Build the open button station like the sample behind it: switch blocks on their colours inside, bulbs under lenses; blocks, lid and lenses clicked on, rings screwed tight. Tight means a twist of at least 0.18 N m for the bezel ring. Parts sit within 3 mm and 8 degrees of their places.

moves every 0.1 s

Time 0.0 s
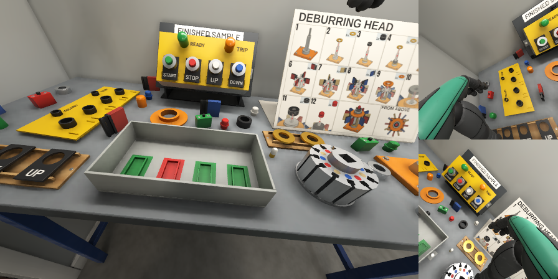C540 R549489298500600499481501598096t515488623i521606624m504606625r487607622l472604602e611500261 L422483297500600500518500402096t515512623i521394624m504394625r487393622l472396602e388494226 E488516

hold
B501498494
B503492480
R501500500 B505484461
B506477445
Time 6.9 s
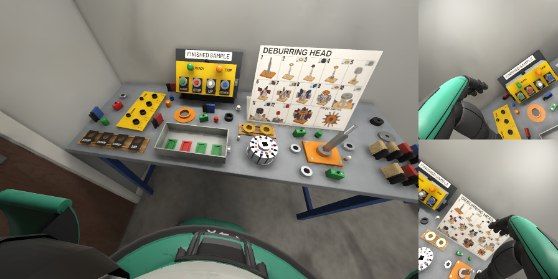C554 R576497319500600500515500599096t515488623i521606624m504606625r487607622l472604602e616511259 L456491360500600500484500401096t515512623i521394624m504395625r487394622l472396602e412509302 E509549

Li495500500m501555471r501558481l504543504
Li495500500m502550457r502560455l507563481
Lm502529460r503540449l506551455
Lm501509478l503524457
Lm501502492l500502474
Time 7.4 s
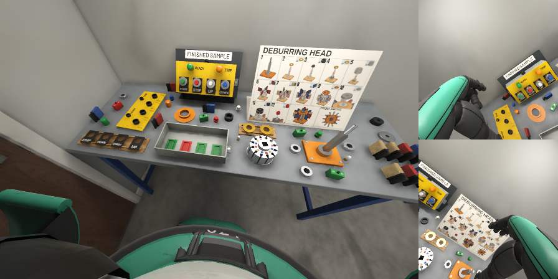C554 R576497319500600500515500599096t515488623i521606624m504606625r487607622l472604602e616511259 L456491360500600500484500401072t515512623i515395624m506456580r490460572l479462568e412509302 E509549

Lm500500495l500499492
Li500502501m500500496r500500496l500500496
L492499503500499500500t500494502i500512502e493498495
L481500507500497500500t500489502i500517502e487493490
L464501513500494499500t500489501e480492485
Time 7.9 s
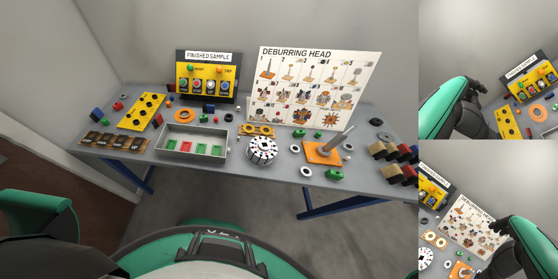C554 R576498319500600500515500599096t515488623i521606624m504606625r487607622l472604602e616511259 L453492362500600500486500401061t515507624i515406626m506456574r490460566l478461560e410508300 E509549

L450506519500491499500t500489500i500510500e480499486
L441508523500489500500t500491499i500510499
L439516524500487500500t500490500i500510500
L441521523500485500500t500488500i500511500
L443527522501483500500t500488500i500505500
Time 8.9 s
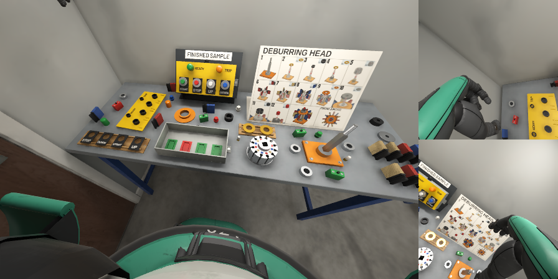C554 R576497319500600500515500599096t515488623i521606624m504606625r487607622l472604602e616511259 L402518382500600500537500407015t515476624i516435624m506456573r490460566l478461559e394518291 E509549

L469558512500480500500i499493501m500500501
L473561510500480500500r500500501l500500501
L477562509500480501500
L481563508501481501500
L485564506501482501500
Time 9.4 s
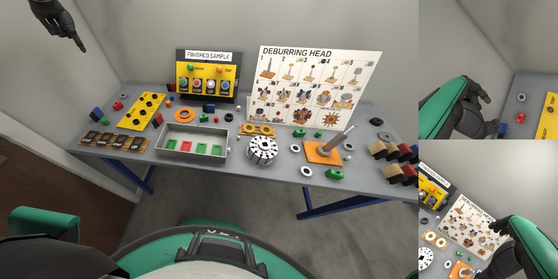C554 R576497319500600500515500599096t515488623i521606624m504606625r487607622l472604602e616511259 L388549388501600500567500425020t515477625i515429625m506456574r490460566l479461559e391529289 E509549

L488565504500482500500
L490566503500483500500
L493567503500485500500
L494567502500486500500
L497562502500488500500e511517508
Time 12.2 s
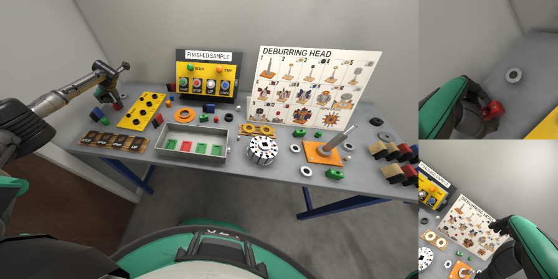C554 R576497319500600500515500599096t515488623i521606624m504606625r487607622l472604602e616511259 L383612391500600500590500457014t515474625i515432625m506457574r490460566l479461559e402549296 E509549

Lt500495500i500504500
Lt500495500i500505500
Lt500494499i501505499
Lt502478492i504522492m500500498r500500498l500500498
Lt504463482i507536481m500500497r500500497
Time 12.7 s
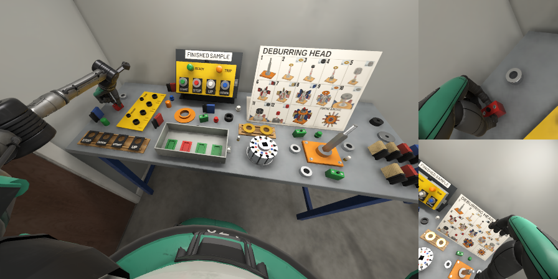C554 R576497319500600500515500599096t515488623i521606624m504606625r487607622l472604602e616511259 L383612391500600500590500457005t515468624i516438625m506456573r490460565l479461558e402549296 E509549

L500497500t505464482i507536481m500500497l501500497
L501487499t504468485i506534483m500500497r500500497
L504474497t504471487i505531485m500500497r500500497l501499498
L517465488500498500500t503476490i505527488m500500497l500500498
L532463478500497500500t503481493i504521492m500500497r500500497l500500498e480486486
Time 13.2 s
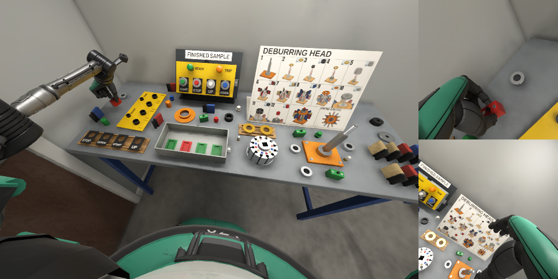C554 R576497319500600500515500599096t515488623i521606624m504606625r487607622l472604602e616511259 L387602388500600500591501459005t515467624i516438625m506456569r490460561l479460555e398547293 E509549

L546470470500496499500t502487496i502516495m500500497l500500498
L553479465500496499500t502490497i501512496m500500497r500500497l500499498
L556488463499495499500t501492498i500510497m500500497l500499498
L557492462499495500500t501494498i500508498m500500497r499499498l500499498
L558496462499495500500t501492498i501508498m500499498e503503502
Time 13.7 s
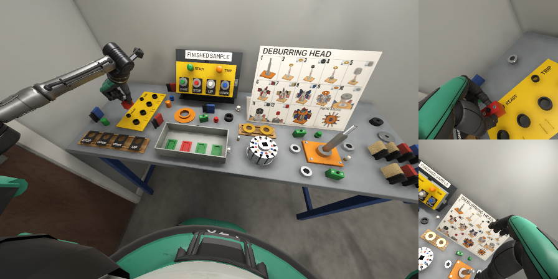C554 R576497319500600499515500599096t515488623i521606624m504606625r487607622l472604602e616511259 L413593371500600501594501466007t515469624i515438625m506456564r490459557l479459552e392544288 E509549

L558499462499495499500t502490497i502510497m500499498l500499499e507504506
L558499462499494499500t502488497i502512496r500499499e512508510
L559500462499494499500e515505514
L560500462499494499500t501486496i502513496r500498499e517487520
L559500462499495499500i502514495e519469524
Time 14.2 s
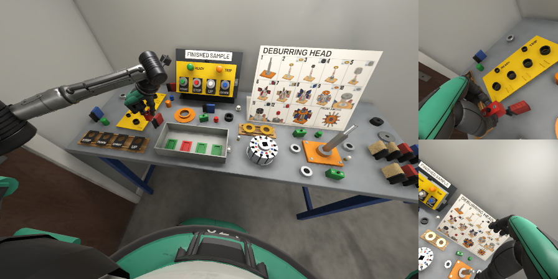C554 R576497319500600500515500599096t515488623i521606624m504606625r487607622l472604602e616511259 L442593352500600501597500475007t516469624i516439625m507455563r490458556l478458551e397545293 E509549

L557500462499495500500e524464526
L557501462499495500500i502513496e532470527
L557503462499495500500e538479526
L555507463499496499500e541486523
L544516470499497499500e537491518
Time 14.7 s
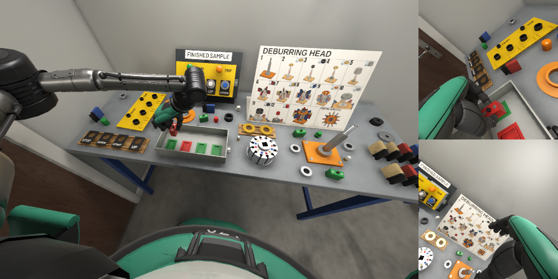C554 R576497319500600500515500599096t515488623i521606624m504606625r487607622l472604602e616511259 L469595334500600501598500482006t516469624i516439625m507455562r490457556l478458551e413532306 E509549

L531525479499498499500t501488496i502512496e533493514
L516528489e523494509
L506524496t501489497i501511496e514495505
L500514500t501488497i501512496e507497502
Lt501485496i502514495
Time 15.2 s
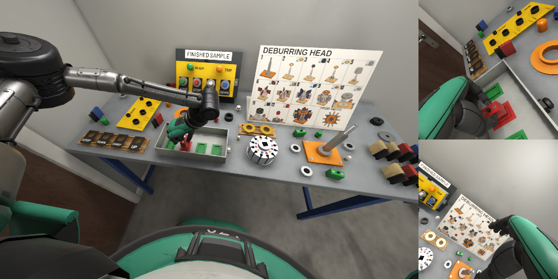C554 R576497319500600500515500599096t515488623i521606624m504606625r487607622l472604602e616511259 L475605330500600501599500484007t516469624i515439625m507455562r490457556l478458551e423529310 E509549

Lt502483494i503516494
Lt502483495
Lt501485495i502515495
L500503499499500500500
L500509499499500501500
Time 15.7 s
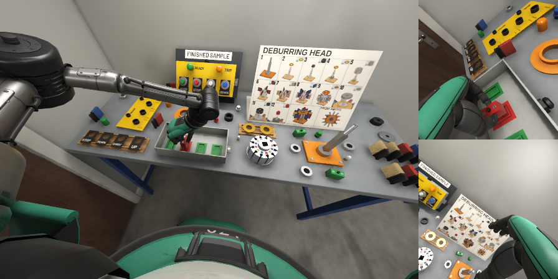C554 R576497319500600500515500599096t515488623i521606624m504606625r487607622l472604602e616511259 L475606330501600500599499484006t516468624i515439625m507455562r490457556l478458551e423529310 E509549

L500511499499500501500
L500507499t501487496i502514495
hold
Li502513495
hold
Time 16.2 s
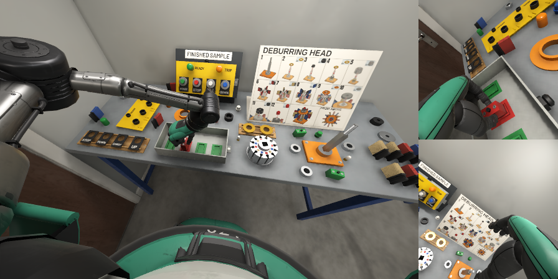C554 R576497319500600500515500599096t515488623i521606624m504606625r487607622l472604602e616511259 L475608329500600499599500484006t516469624i515439625m507455562r490457556l478458551e424531310 E509549

hold
L500500500500500501500t502482494i503517494
L500502500t502478492i504521492
L500504500t502477491i504522491
L500506500
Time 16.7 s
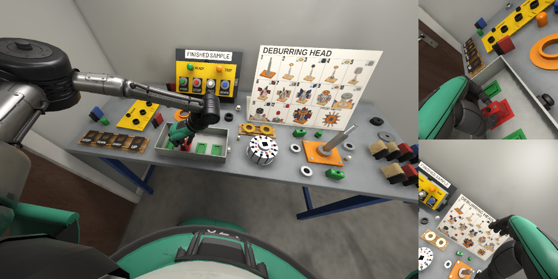C554 R576497319500600500515500599096t515488623i521606624m504606625r487607622l472604602e616511259 L475609329499600499599501484006t515468624i516439625m507455562r490457556l478458551e424531310 E509549

Lt503478492
hold
hold
L500502500t504470487i506529486
L500504500t504468486i506531485
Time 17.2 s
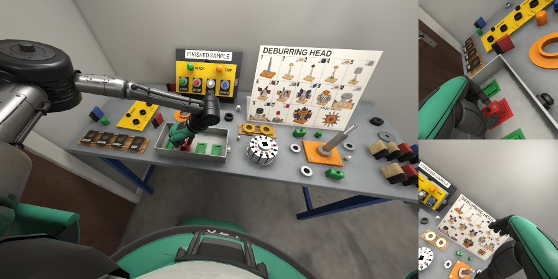C554 R576497319500600500515500599096t515488623i521606624m504606625r487607622l472604602e616511259 L475610330499600499599501484005t516468624i516439625m507455562r490457556l478458551e425532310 E509549

L500507500
L500510500
L500513500
L499516500
L499518499
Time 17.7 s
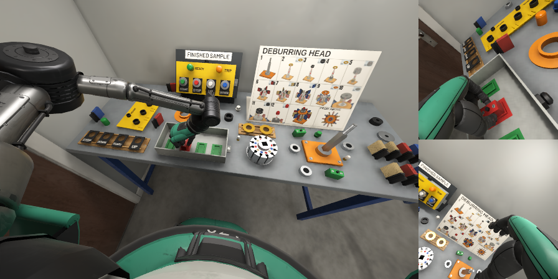C553 R576497319500600500515500599096t515488623i521606624m504606625r487607622l472604602e616511260 L475611330499600500599501484005t515467623i516439625m507455562r490457556l478458551e425533311 E509549

L499518500
L499518500
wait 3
L499516500
L499517500
hold
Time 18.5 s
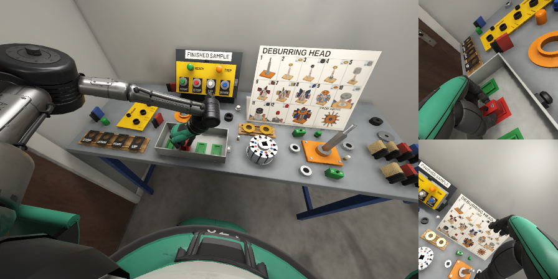C553 R576497319500600500515500599096t515488623i521606624m504606625r487607622l472604602e616511260 L475612331499600500599501484004t515466623i516438625m507455562r490457556l478458551e425533311 E509549

L499517500
Lt504469486i506533484
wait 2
L499510500
L499505500
L499500500
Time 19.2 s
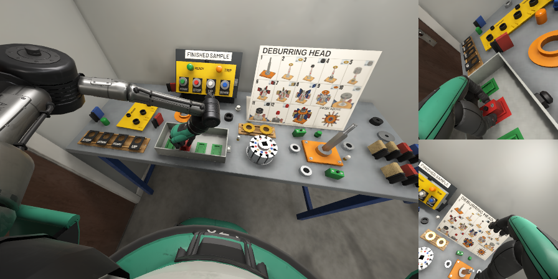C554 R576497319500600500515500599096t515488623i521606624m504606625r487607622l472604602e616511259 L475612330499600500599501484005t515466623i516438625m507455562r490457556l478458551e425533311 E509549

R499500502 L499496500t504470487i506532485
Lt503471487i505530486
L500497500t503473489i505528488
Lt503476491i505524490
Lt502479493i504521492
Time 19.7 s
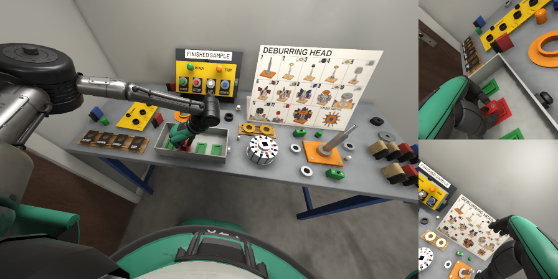C554 R576497319500600500515500599096t515488623i521606624m504606625r487607622l472604602e616511259 L475612330499600499599501484005t515468624i515439625m507455562r490457556l478458551e425533310 E509549

Lt502482494i504519493
L500498499t501490497i502510497
L500499499t500499500i499500500e501497500
L500493500500501500500t500501500i499499500e500493500
L500480500t500501500i499499500e499485500
L504470509500509500500t500501499i500499499e501473500
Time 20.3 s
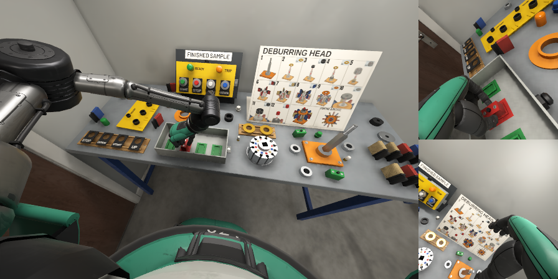C554 R576497319500600500515500599096t515488623i521606624m504606625r487607622l472604602e616511259 L475609330499600499598501483009t515470625i516436626m507455562r490457556l478458551e425530310 E509549

L511466525500521500500t500502499i500498499e505469500
L519472540500534500500t500506500i500495500m500500502r500502504l500501503e504472499
L523483548500543499500t500505500m500501507r500501504
L525492553500548499500m500501509r500503504l501502506
L524498554500549499500t500501500m500502508r500501505
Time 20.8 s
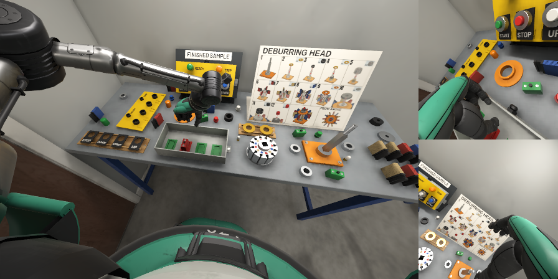C554 R576497319500600500515500599096t515488623i521606624m504606625r487607622l472604602e616511259 L484597348499600499573500432015t515475624i515432625m507456568r490459560l478460555e426519310 E509549

L523504551501544499500r500501505l500500503
L520510545501536499500m500500502r500500504l500500502
L515516533501525499500m500499502l500500502
L508519518501514499500r500500502
L503517506r500500501
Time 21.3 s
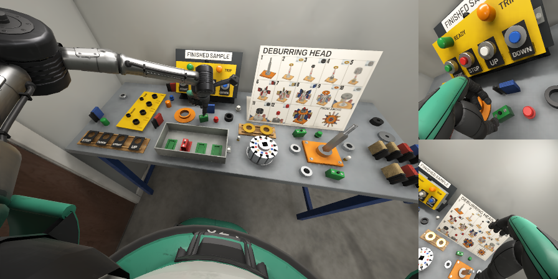C554 R576497319500600500515500599096t515488623i521606624m504606625r487607622l472604602e616511259 L492602368500600500527500404016t515475624i516432625m507457574r490460565l478461559e426523310 E509549

L501510501
hold
hold
L500500500500500500500
hold
hold
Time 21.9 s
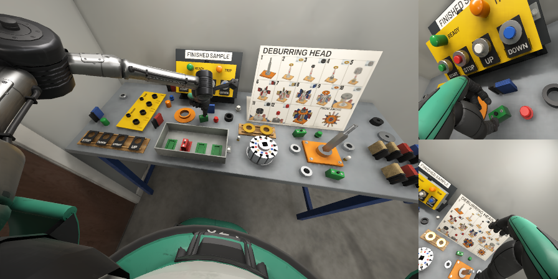C554 R576497319500600500515500599096t515488623i521606624m504606625r487607622l472604602e616511259 L493604368500600500527500404016t515475624i516432625m507457574r490460566l478460559e427524311 E509549

L499508498t500503501i500497500
L499516497e503505501
L499520498e506507502
L500516499t500501500
L500510500
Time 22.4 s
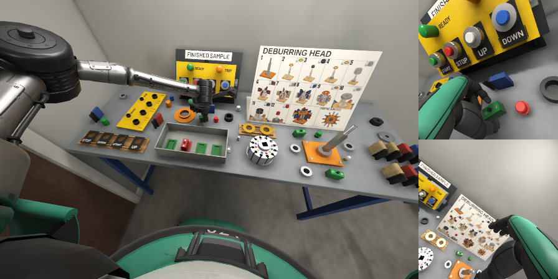C554 R576497319500600500515500599096t515488623i521606624m504606625r487607622l472604602e616511259 L492611367500600500527500404020t515478625i516429626m507456574r490460566l478460559e428527311 E509549

hold
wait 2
Lt500494500i499505500
hold
Lt500494500i500505500
Lt500495500i500506500
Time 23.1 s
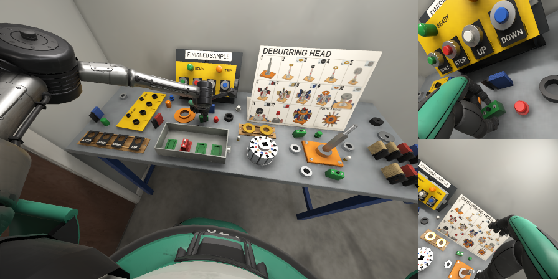C554 R576497319500600500515500599096t515488623i521606624m504606625r487607622l472604602e616511259 L492612368500600500527500404013t515473625i515433626m507456574r490460566l478460559e428527311 E509549

Lt500499500i500502500
Lt501486496i502515496m500500499r500500499l501500499
Lt500498500i500503500m499500500r500499500l501500500
Lt501491497i502510497m500500499r500500499
Lt502480493i504520492m500500497r500500497l500500498
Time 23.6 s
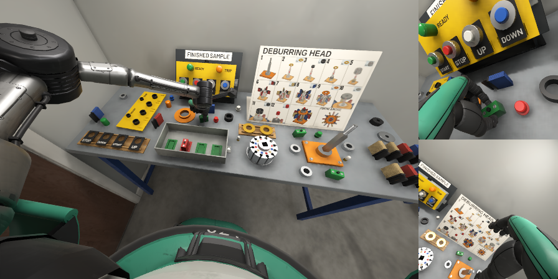C554 R576497319500600500515500599096t515488623i521606624m504606625r487607622l472604602e616511259 L492612368500600500527500404007t515469624i515438626m506457573r490460566l479460559e428527311 E509549

Lt503472488i505527487
L500494499t503475490i504523490m500500497r500500497
L499483499500498500500t503475490i503523490m500500497r500500497l501500498
L494471493500491500500t503475490i500525489m500500497l501499498
L484463483500481500500t508473489i494528486m500500497r500500497l501499498e490482496
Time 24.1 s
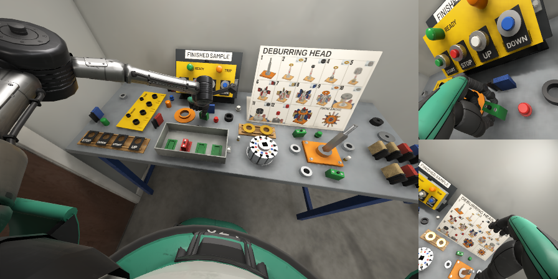C554 R576497319500600500515500599096t515488623i521606624m504606625r487607622l472604602e616511259 L492606367500600500531500405000t510464622i529442625m506456569r490460561l479460556e427525311 E509549

L473465470500470500500t514462479i496539474m500500497r500500497l500500498e486481494
L464473461500462500500t517463479i501540474m500500497l500500498e483486493
L458484456499458500500t516467484i504534482m500500497r500499497l500500498e482494493
L456492454499456500500t514474489i503527488m500500497l500499498e482499493
L456497453499457501500t507481493i502519493m500500497r500499498l500499498
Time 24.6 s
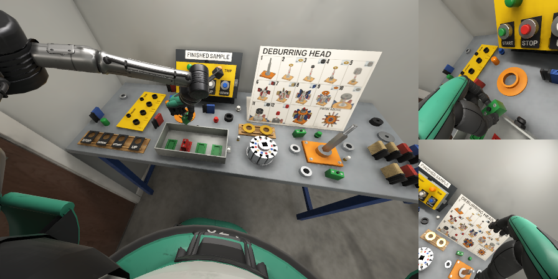C554 R576497319500600500515500599096t515488623i521606624m504606625r487607622l472604602e616511259 L474595348501600501580499441004t521467624i516439625m507456564r491459557l479459553e418519307 E509549

L457503453499460501500t500489497i501511497m500499498r499499498l500499498
L464512461499469501500t496493498i500508497
L475524474499479501500t495495499i501506498m500499500r499498499
L486530486499489501500t495496499i501505499m500500501r500499501l500500501e498512500
L495527494t497494498i501506498m500500503r500499502
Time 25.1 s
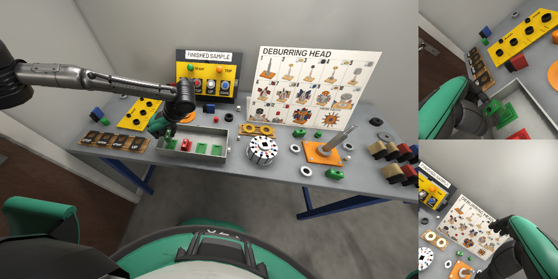C554 R576497319500600500515500599096t515488623i521606624m504606625r487607622l472604602e616511259 L459602332500600500599500483007t518469624i515438625m507455562r490458556l478458551e410525304 E509549

L499517498t499489497i502511497
Lt500487496i502513495m500500501
L500502500t501484495i503516494r500500499
Lt501482494i503518493m500500499
Lt501479492i503521492l500500499
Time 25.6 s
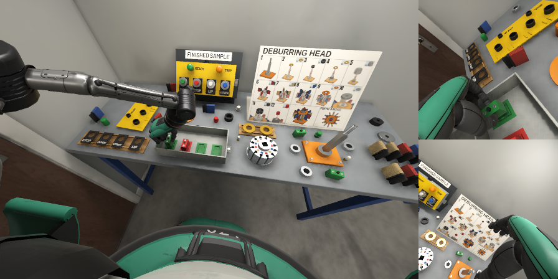C554 R576497319500600500515500599096t515488623i521606624m504606625r487607622l472604602e616511259 L459607332500600500599500484006t517468624i516439625m507456564r490458557l478459552e411527305 E509549

L500500500t502475490i504524490m500499499r500499499
L500504500497501500500
L499507501495503500500t502476491
L499506501t501477492i504523491
L500502500498501500500t501478492i504522491
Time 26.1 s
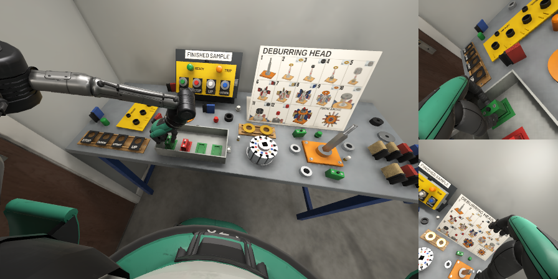C554 R576497319500600500515500599096t515488623i521606624m504606625r487607622l472604602e616511259 L459609332500600496598499481006t517468624i515439625m507455563r490457556l478458551e411527305 E509549

Lt501480493i504520492
L500499500t501483494i503518493
Lt501485495i503516494
L500500500501500501500t501486496i502515495
Lt500486495
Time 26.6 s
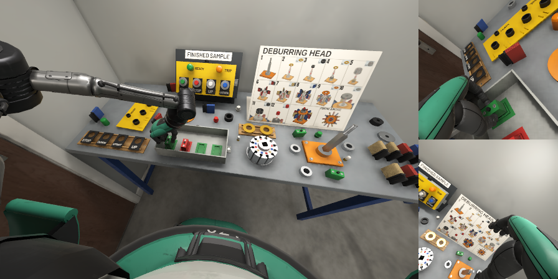C554 R576497319500600500515500599096t515488623i521606624m504606625r487607622l472604602e616511259 L459609332500600495598500481006t516468624i516438625m507455563r490457556l478458551e411528305 E509549

L500502499501501501500t501484494i503517494
L500505500i502517494
L500506500t501482494i502519493
Lt501478492i503523491
Lt502476491i505525490
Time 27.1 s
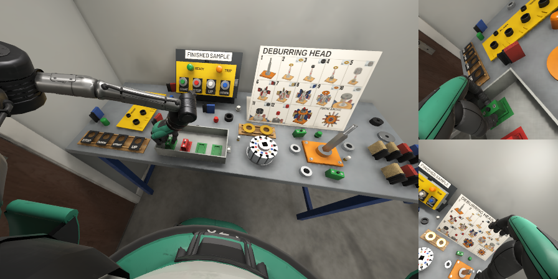C554 R576497319500600500515500599096t515488623i521606624m504606625r487607622l472604602e616511259 L459611332499600496598501480006t516468624i515439625m507455563r490457556l478458551e412528305 E509549

hold
Li505524490
Lt502474490i505526489
L500502500t503471488i506528487
L500504500t502471488
L500507500t502472488
L500510500t502473489
L500514499
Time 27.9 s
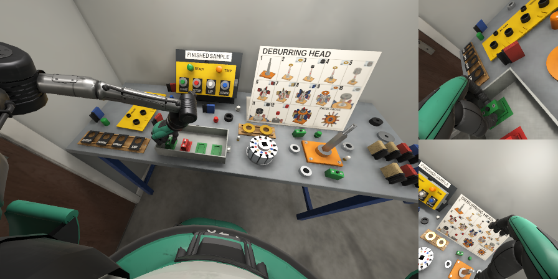C553 R576497319500600500515500599096t515488623i521606624m504606625r487607622l472604602e616511259 L459611333498600497598501480005t516467624i515439625m507455563r490457556l478458551e412529306 E509549

L499517499
L499518500t503472488
L499518500t503470486i506531485
hold
L499514499t504469486i507532484
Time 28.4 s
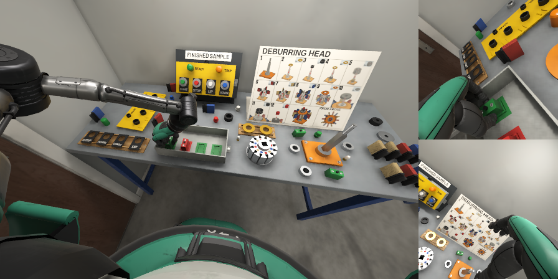C553 R576497319500600500515500599096t515488623i521606624m504606625r487607622l472604602e616511260 L459613333498600497598501481005t515466623i515438625m507455563r490457556l478458551e413530306 E509549

Lt504468485i507534483
Lt504467484
hold
L499514500t504468485
L499517500
L499518500
Lt504469486i506533484
R499501504499500500500
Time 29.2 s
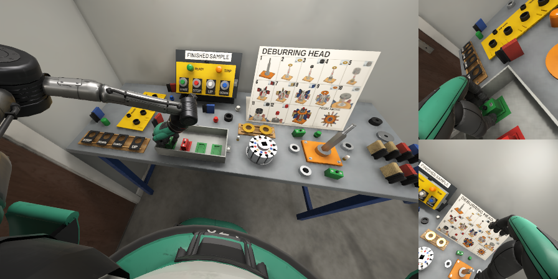C553 R576497319500600500515500599096t515488623i521606624m504606625r487607622l472604602e616511260 L459614333498600498598502481004t515466623i516438625m507455563r490457556l478458551e413530307 E509549

hold
hold
L499511500
R498500504 L499505500
L499500500
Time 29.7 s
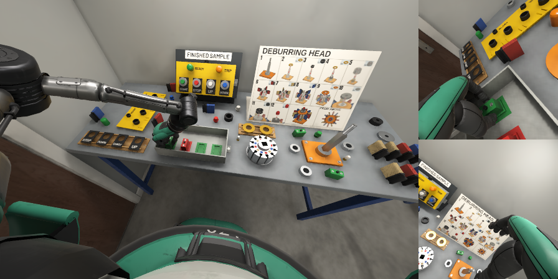C554 R576497319500600499515501599096t515488623i521606624m504606625r487607622l472604602e616511259 L459613332498600497598501481005t515466623i516438625m507455563r490457556l478458551e413530306 E509549

L499496500t504470487i506532485e498495499
Lt503471487i505531485e500495500
L500497500t503472488i505529487
Lt503474490i505525489
Lt502477491i504523490
Lt502478492i504522491
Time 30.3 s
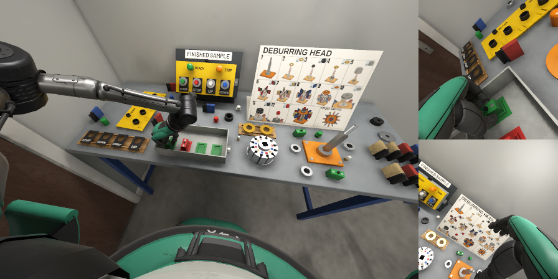C554 R576497318500600499515501599096t515488623i521606624m504606625r487607622l472604602e616511259 L459612332499600496598501480006t515467624i515439625m507455563r490457556l478458551e413529305 E509549

Rm500499500 Lt502479493i504521492
Ri498500500m500485500r500492501l500499501
Ri496500500m500453485r500462496l502480507 Lt502479492
Ri495500500m501444465r502437471l505448499
Rm502456453r502445450l507437472
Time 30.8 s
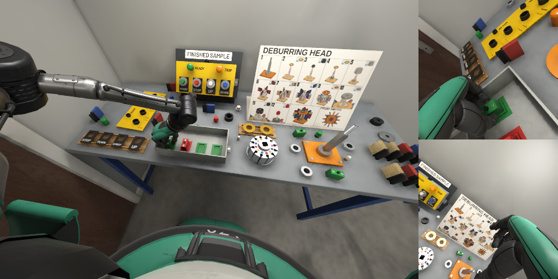C554 R576497318500600499515501599077t515488623i517605624m505554603r488555608l475568608e616511259 L459612332499600496598501480006t516467624i517438626m507455563r490457556l478458551e413529305 E509549

Ri498500500m502481463r502471450l505456452
Rr501494471l502485459
Rl500500480
Rr501501497
R504501505t500505501i499495501m500500499l501500498e501497497 Lt500489497i501511497
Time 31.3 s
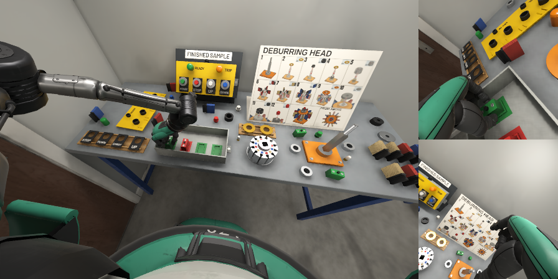C554 R576497319500600499515501599071t515488623i516605624m506544575r490540567l478539561e616511259 L459612332499600496598501481006t516467624i517438626m507455563r490457556l478458551e413529305 E509549

R510502514t500511501i499489501e502495494 L500499500t501500500i500501500
R517509523500499499500t500512501i500489501e504497491 Lt500501500i500499500
R523522531499498499500t500513500i500488500e506504491 L500500500t500501500i500499500
R525536534499497498500t500512500i500487500e507511493 Lt500502500i500498500
R522547531499497498500t500513500i500487500 Lt500502500i500497500
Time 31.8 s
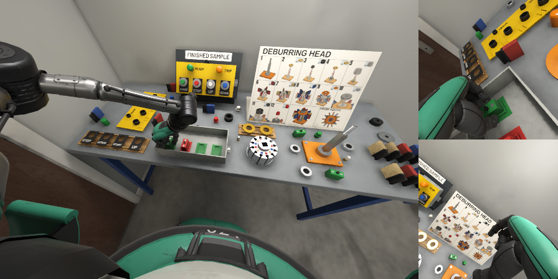C554 R586508332502600497512503599043t515506624i515586625m506544574r491541566l479539560e618512256 L459613332498600496598501480010t516470624i516436626m507455563r490457556l478458551e413529306 E509549

R518556525499497497500t500514500i500487500 L499493500t500505500i500495499m500501504r500502503l501501503
R513559520498497497500t500512500i500488500 L499481500500502500500i499494499m500500506r500501503
R510561516498496497500t500510500i500488500 L496467503500512500500t499503500i498494499m500500506r500502507l501502506
R507561512498496497500t500509500i500495500 L492459507500528500500i498495500m499500506r500500504
R506562509499496497500t500503500i500495500 L488460513500541499500i499500500m499501505r500501503l500500503
